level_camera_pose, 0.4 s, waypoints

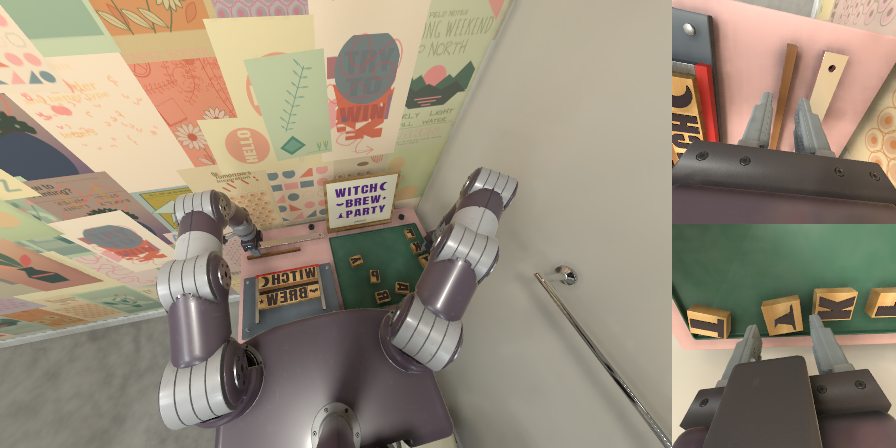R 384 828 431, 0 100 1, -35 -1 94, 58. L -333 830 459, 0 100 0, -20 0 98, 28. Base. Head -12 54. Camera 897, 0 81 58, 100 0 0
R596707358500600501465499594058 L417708365500600500480500598028 B500500500 E500500

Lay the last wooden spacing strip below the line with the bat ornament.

L417720365499600500480500598028
